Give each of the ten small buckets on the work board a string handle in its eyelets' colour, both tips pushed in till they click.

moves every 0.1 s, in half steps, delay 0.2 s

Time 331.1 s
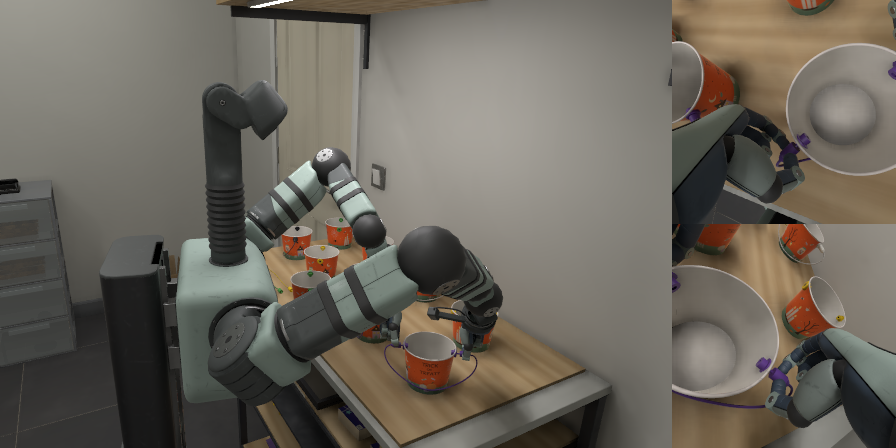C519 R571649475494600496532505595001t512528590i516546592m505538552r491536547e533565403 L536650482505582442489443418001t515471590i516454592m505462553r492464547e498562533

R489502504507500499500 L504498500493500501500
R487500503482498504500 L504498497518500496500
R489500504469498509500 L504498497531500491500
R489500504469498509500 L504498497530500490500
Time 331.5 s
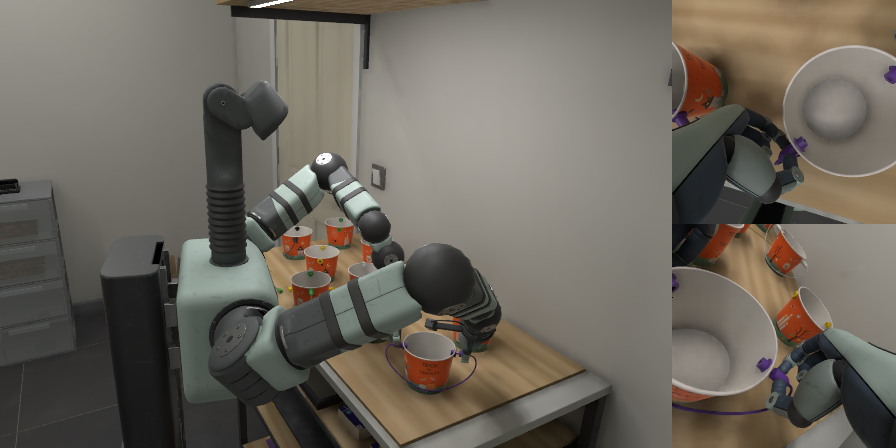C519 R571649475497600508532494594001t512528590i516546592m505538552r491536547e534568394 L536650482503575433491434426001t514472590i516454592m505462553r492464547e496567542

R491500504492500503500 L504500497508500497500
R490500502515500496500e510516467 L503500499485500504500
R491502500518500496500t506516492i504483486e511518461 L504500500482498504500
hold
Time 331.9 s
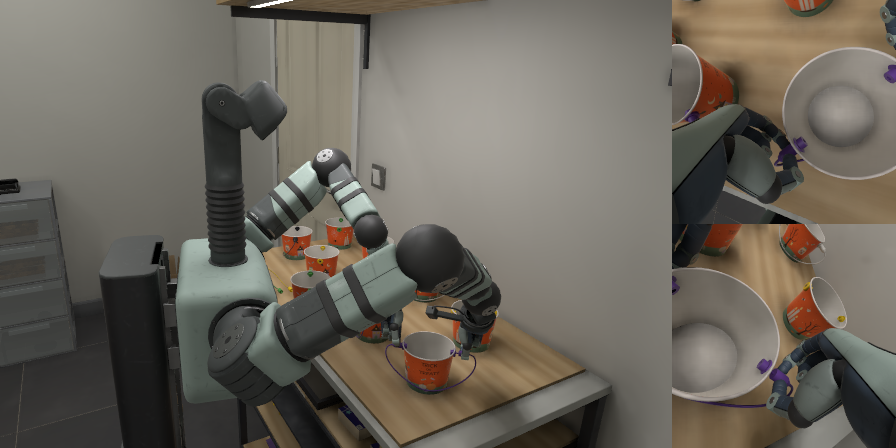C519 R571649475494600496532506594001t511529590i516546592m505538552r491536547e532565403 L536650482505582443489444418001t514472590i516454592m505462553r492464547e498562532

R489500504503498499500 L504498497498500499500
hold
R489500504503498499500 L503498499496500500500
R488500501513502496500 L504500497485500504500
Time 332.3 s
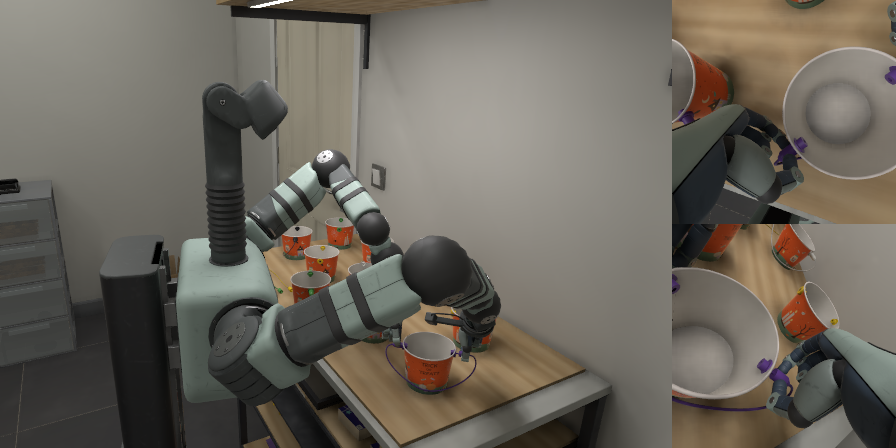C519 R571649475495600502532500595001t511529590i516546592m505538552r491536547e533567398 L536650482504579438490439422001t514472590i516454591m505462553r492464547e497564537

R487500500525508490500 L505500498478500504500
R485500499533510488500 L507498499494500499500
R484502501530510490500t507516492 L508498497512500495500
R485502499508506497500 L510498494504500497500
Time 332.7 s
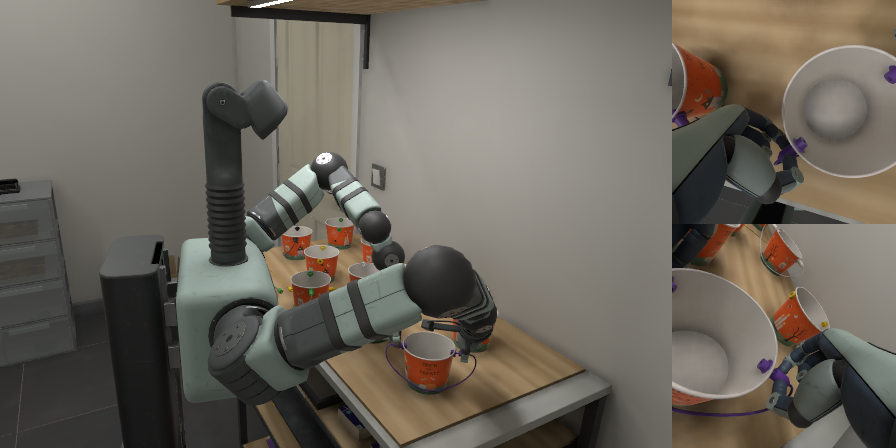C519 R571649475499599511535490593001t511529590i516546592m505538552r491536547e534568393 L536650482502573432492432427001t514472590i516454591m505462553r492464547e496566541

R485502504482500504500 L510498494486498502500
R486502511467498508500 L509498500496498500500t506484492i503516489
R484502514463498511500 L507498504513500496500
R483500507463498511500 L507498499504500497500
